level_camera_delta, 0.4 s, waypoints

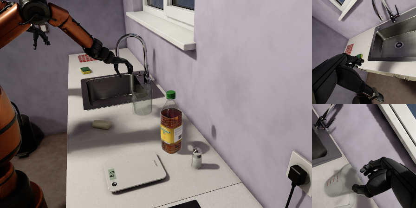R -182 442 1201, 19 98 8, 85 -20 49, 35, tips 13 17 104, 18 64 105, 3 66 105, -10 67 102. L -642 311 1343, 0 100 0, -37 0 -93, 81, tips 13 10 103, 18 -89 104, 3 -89 105, -11 -90 102. Camera 681, -2 46 89, 100 4 0

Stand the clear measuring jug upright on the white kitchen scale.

R526568508505523494507t500495500i500503500m500501500r500500500 L500500500
